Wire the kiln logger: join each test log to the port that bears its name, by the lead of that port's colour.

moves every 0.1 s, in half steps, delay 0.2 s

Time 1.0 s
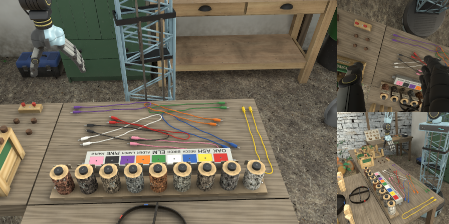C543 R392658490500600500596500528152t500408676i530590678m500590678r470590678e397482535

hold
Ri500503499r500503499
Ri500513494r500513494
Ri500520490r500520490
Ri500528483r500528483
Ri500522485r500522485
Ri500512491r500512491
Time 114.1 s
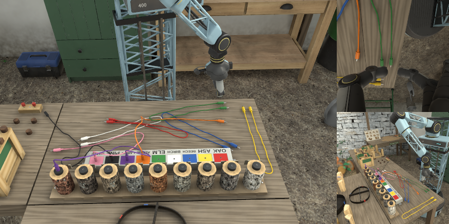C543 R557713520512599508491493599022t500476658i530625657m500522660r470624657e478556480

R498518499
hold
hold
hold
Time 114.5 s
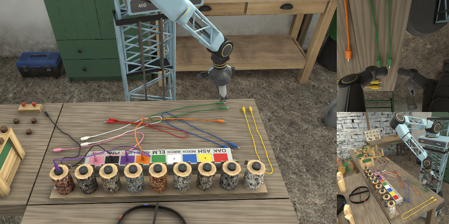C543 R560719521513599508491493599022t500476658i530625657m500522660r470624657e481567477

R486506496t500502500m500498500
R475514493498500501500t500503499i500498502m500495498r500499501
R467526493492500500500t500501500i500500501m500499500r500500499
R467536493487500500500t500502499i500499501m500496498r500499501
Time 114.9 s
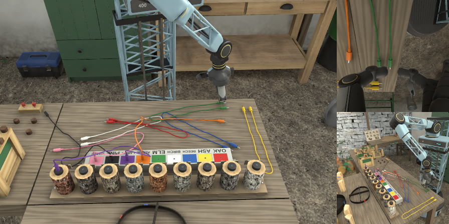C543 R559720521513599508491493599022t500476658i530625657m500521660r470624657e480567477

R474542495491500498500t500506497i500496503m500491496r500494505
R484542496496500499500t500501500i500500499m500499500r500501500
R494532500i500504496m500504502
R501520502t500498502i500503497m500506503
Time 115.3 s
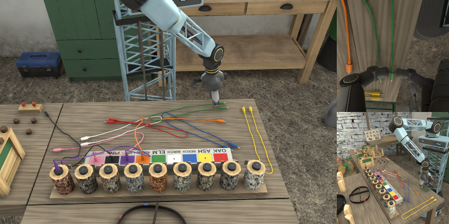C543 R553727519514599502491499600014t500479657i530622660m500516658r470623658e475574476

R508508500
R517504501i500503497r500501499
R530502504i500503497
R537502504
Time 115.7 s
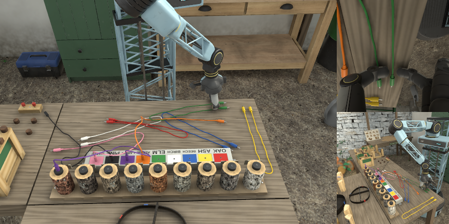C543 R553732519514599501491500600017t500479658i530617664m500519660r470624658e476579475

R532504503
R524504503t500499501i500506495
R515504500i500506495
R506504500m500501501
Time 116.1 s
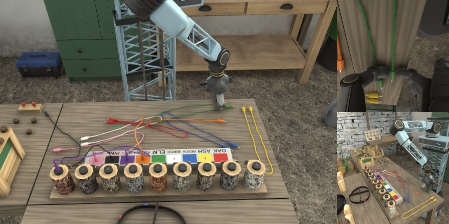C543 R560732520513599501491500600016t500479657i530615665m500519659r470625657e482580475

Rt500498501i500505496
Rt500498502i500505496m500502502
Rt500500501i500506494m500500501
Rt500504501m500496501
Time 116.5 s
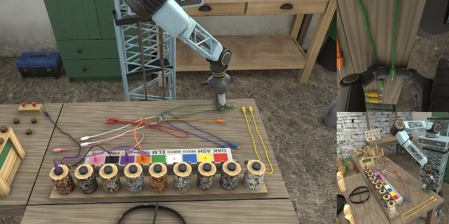C543 R561732520514599501491500600016t500479657i530619662m500519659r470625657e483581475

hold
Rt500504501m500496501
Rt500503501m500496501
Rt500501499i500500501m500495498r500499501
